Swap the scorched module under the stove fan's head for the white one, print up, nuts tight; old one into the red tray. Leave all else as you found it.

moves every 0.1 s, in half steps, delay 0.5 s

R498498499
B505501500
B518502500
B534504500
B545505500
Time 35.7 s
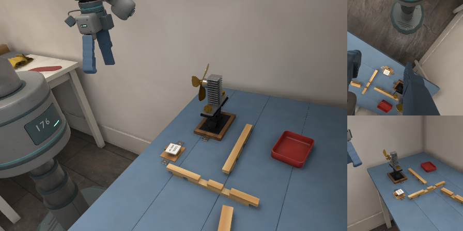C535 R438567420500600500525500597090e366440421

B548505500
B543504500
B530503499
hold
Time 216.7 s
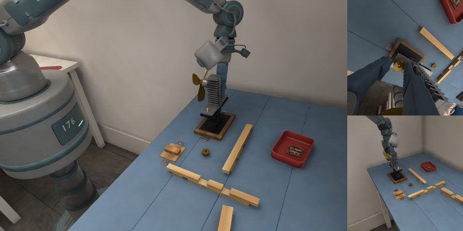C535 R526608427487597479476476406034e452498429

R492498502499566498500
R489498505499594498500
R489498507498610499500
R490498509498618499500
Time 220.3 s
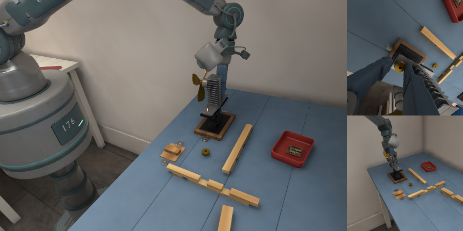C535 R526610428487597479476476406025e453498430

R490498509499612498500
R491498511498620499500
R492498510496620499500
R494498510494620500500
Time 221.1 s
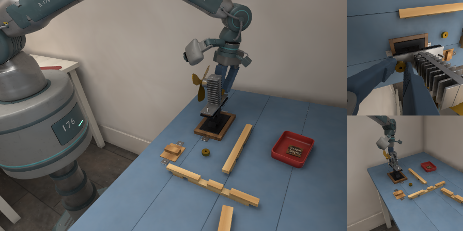C535 R524610430476597494413476456022e455503426

R503498503501584502512
R500498500500548500500
R498498499500518500500
hold
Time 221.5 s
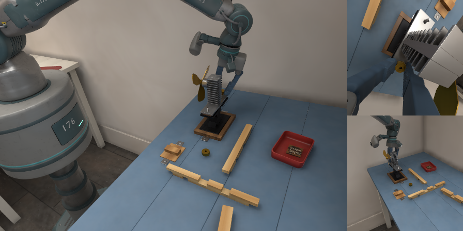C535 R524610433479597511411476539022e454501421

hold
hold
R497496497500496500500
R493490498500484500500
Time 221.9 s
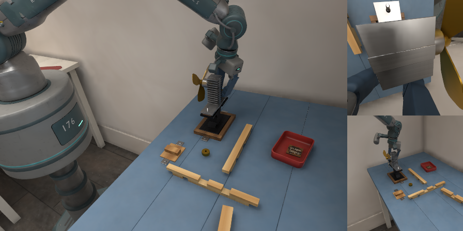C535 R525610434488597521449476583022e453496419

R491484498500466500500
R489482497499432498500
R488486493499402498500
R491490488502390499500
R492494486504388499500
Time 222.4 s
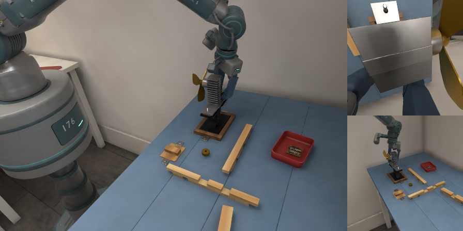C535 R525610434488597521450476583034e453496418

R493498483504388501500
R496496485504390501500
R500498485504390501500
R504498484504388501500
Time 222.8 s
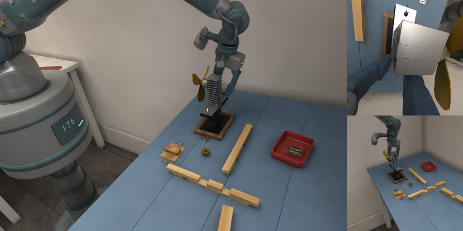C535 R524607433481597513418476552034e453498421

R505502486502388501500
R508506490500392500500
R507510494498418499500
R504510499498448499475
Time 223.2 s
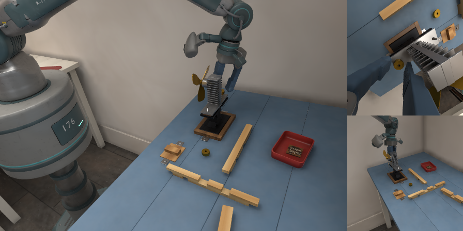C535 R523607430475597498406476475034e454501424

R500506500500476500500
hold
hold
R498500499499506498500
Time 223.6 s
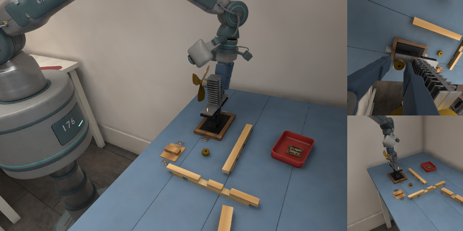C535 R525608428482597483455476414034e453499428

R494500502499534498500
R492500502500566500500
R491500505500594500500
R489500507499612498500
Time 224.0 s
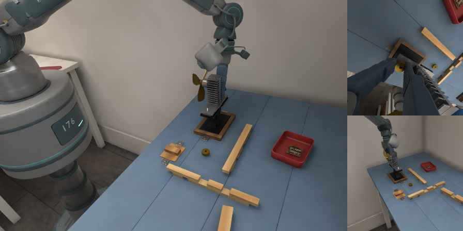C535 R526610428487597479477476406023e453498430

R490500509497620497500
R491500511495620497500
R495500512494620500500
R497500511494622502500
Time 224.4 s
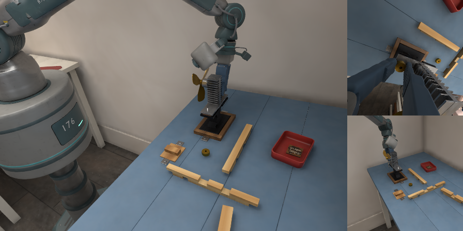C535 R525610428483597482455476414022e454501429

R499500511497622503500
R500498508497618503500
R502498506499604502500
R501498504501586502512
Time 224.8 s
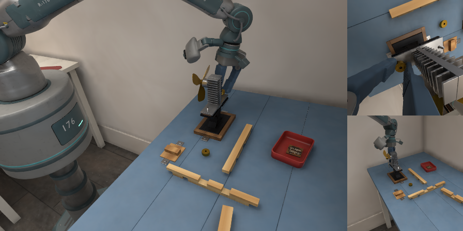C535 R524610431476597498406476476022e455503424

R499498502501552502500
hold
hold
hold
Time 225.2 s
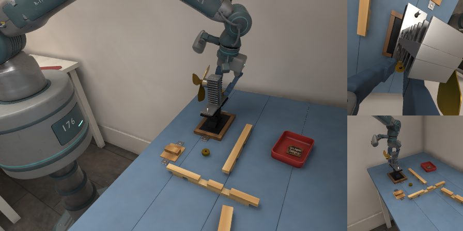C535 R525610433481597514421476557022e454500420

hold
R496490499500484500500
R491484498499464498500
R489482497501432498500
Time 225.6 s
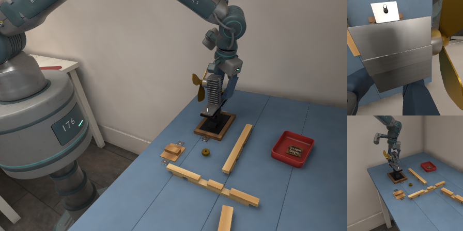C535 R525610434487597521450476583034e453496419

R487484491502404499500
R490492486502390499500
R492496486504388499500
R494498485504388499500
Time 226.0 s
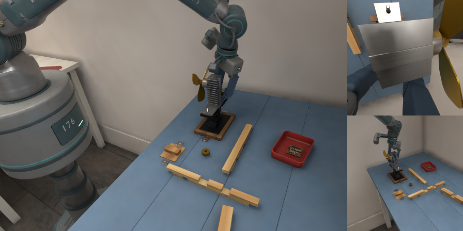C535 R525609434486597520444476579034e453497419

R498496484504390499500
R500496485504390501500
R502498485502388501500
R505504486501388502500
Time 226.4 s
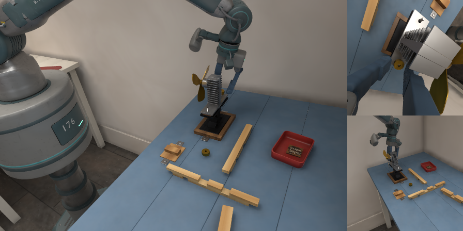C535 R523607432477597508406476524034e454499421

R508506490500392500500
R507510494500418500500
R504510499500448500475
R500508500500476500500
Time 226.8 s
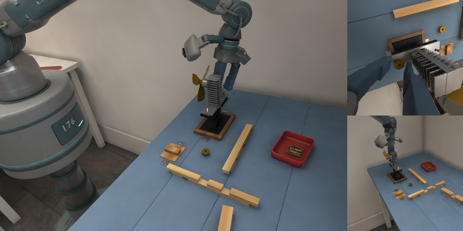C535 R524607429477597492418476447034e454501425

hold
hold
R498500499499508498500
R494500502499534498500
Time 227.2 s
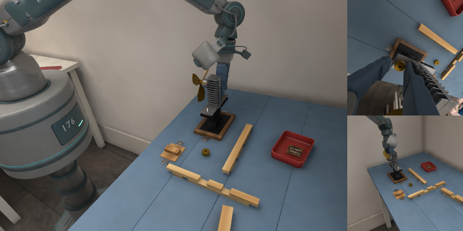C535 R525609428486597480470476407034e453498429

R492500502500566500500
R489500505500594500500
R489500507499612498500
R490500509497620497500
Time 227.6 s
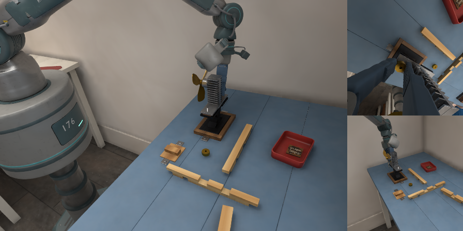C535 R526610428487597478477476406022e453499430

R492500510495622497500
R495500512496622499500
R497500511496622501500
R501500510495624503500
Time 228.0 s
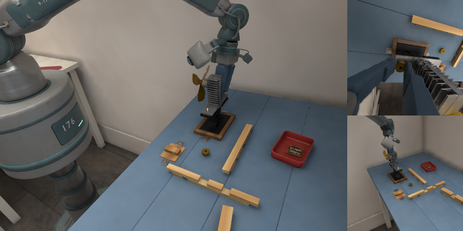C535 R524610429479597487433476430022e454502428

R503498510497620503500
R502498508499606502500
R503498503501586502512
R500498500501552502500
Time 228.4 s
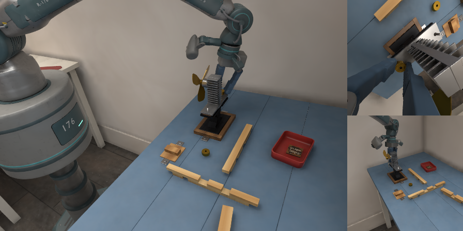C535 R524610432477597505403476507022e455503423

R496498499
hold
R498496499500498500500
R496490499500486500500
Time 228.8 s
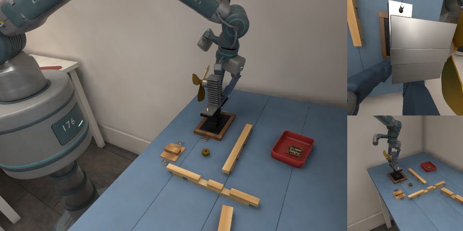C535 R525610434485597519438476575022e453498419

R492484500500466500500
R489482497500434500500
R487486491501404498500
R490490486503390497500
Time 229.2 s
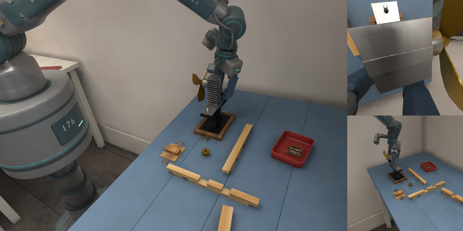C535 R525610434487597521450476583034e453496418

R491494484504388499500
R494498485504388501500
R498498484504388501500
R500498485504388501500
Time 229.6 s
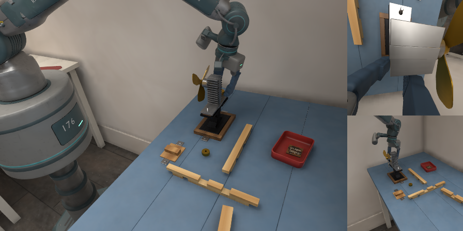C535 R524608434481597515424476560034e453497420

R502498485502390501500
R505502486500390500500
R508506490500392500500
R507510494500418500500
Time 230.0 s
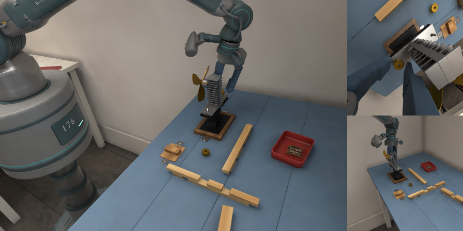C535 R523607431475597501404476484034e454500423

R504510499500448500475
R500506500499476498500
hold
hold
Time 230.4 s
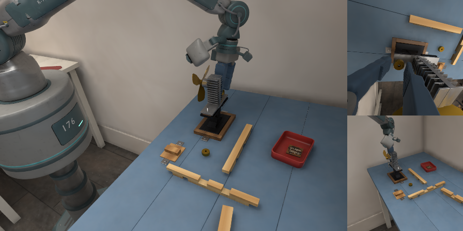C535 R524608428481597484446476419034e454500427

R498498499500506500500
R494498502500532500500
R492498502500566500500
R489498505500594500500
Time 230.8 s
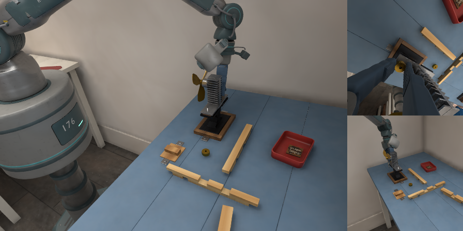C535 R526610428488597479477476406023e453498430

R489498507499612498500
R490498509498618499500
R492498510496620499500
R495498512494620500500
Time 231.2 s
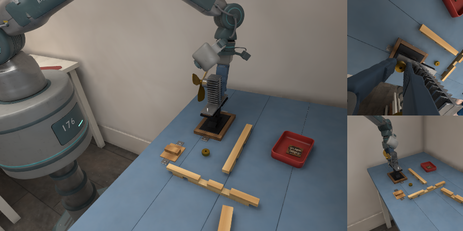C535 R525610428484597481462476411022e453499430

R497498511494620502500
R501498510494620502500
R502498508497618503500
R502498506499606502500
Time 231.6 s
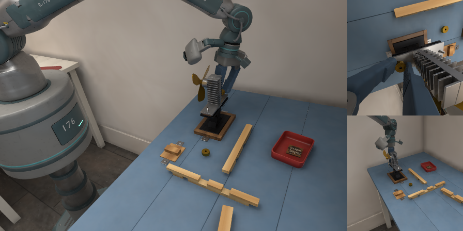C535 R524610430476597496409476466022e455503425

R501498504501584502512
R500498500500550500500
hold
hold
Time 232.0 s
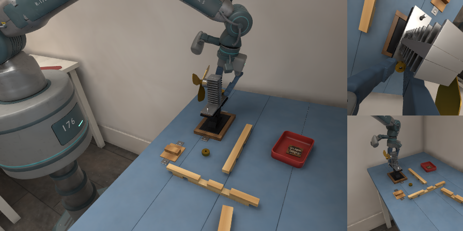C535 R524610433480597513416476548022e455501421

R498496499500498500500
R494490500500484500500
R492484500500464500500
R489482497502432499500
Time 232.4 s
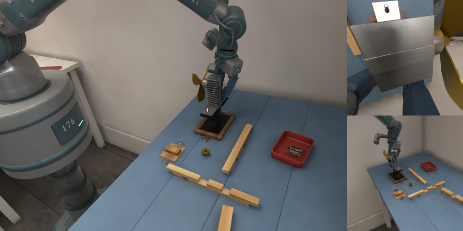C535 R525610434488597521450476583032e453496419

R487486491502404499500
R490490486502390499500
R492494486504388499500
R494498485504388499500
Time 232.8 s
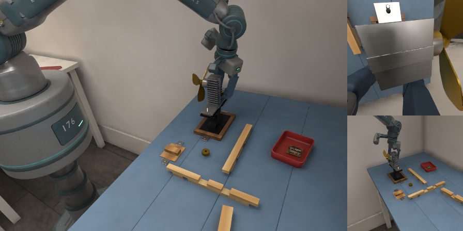C535 R525609434486597520444476579034e453496419

R498498484504390499500
R500496485504390501500
R502498485502388501500
R505502486502388501500
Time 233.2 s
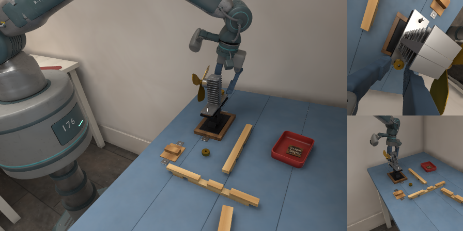C535 R523607432477597508406476524034e454499421

R508506490500392500500
R507510494500418500500
R504510499498448501475
R502508499498476499500
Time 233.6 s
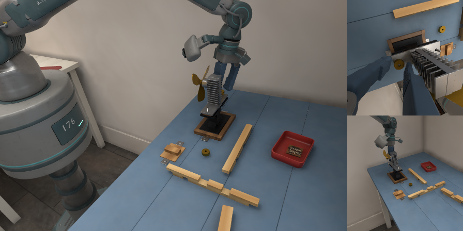C535 R524607429477597492418476447034e454501425

hold
hold
hold
hold
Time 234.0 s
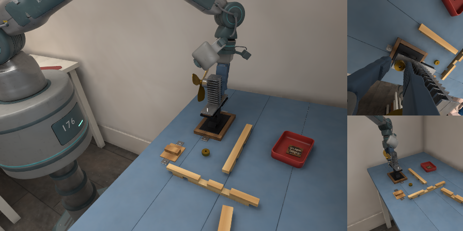C535 R525609428485597480470476407034e453499429

R494498502502534499500
R491498505502568499500
R489500505502596499500
R489500507499612498500
